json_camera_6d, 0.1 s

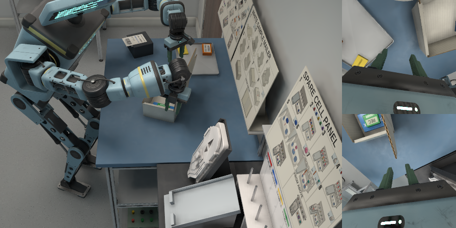R 5 -19 1606, -12 67 73, 94 31 -12, 34. L 23 -273 1935, -3 70 71, -78 43 -45, 61. Base. Camera 1318, 3 -70 -72
{"right": {"position": [0.005, -0.019, 1.606], "rotation": [0.309, -0.676, 0.669, 0.943, 0.309, -0.123], "gripper": 0.034}, "left": {"position": [0.023, -0.273, 1.935], "rotation": [0.623, 0.570, -0.536, -0.782, 0.430, -0.451], "gripper": 0.061}, "base": [0.000, 0.000, 0.000]}

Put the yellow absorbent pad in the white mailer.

{"right": {"position": [0.005, -0.018, 1.607], "rotation": [0.309, -0.676, 0.669, 0.943, 0.310, -0.123], "gripper": 0.034}, "left": {"position": [0.040, -0.318, 1.980], "rotation": [0.493, 0.630, -0.600, -0.870, 0.335, -0.363], "gripper": 0.061}, "base": [0.000, 0.000, 0.000]}
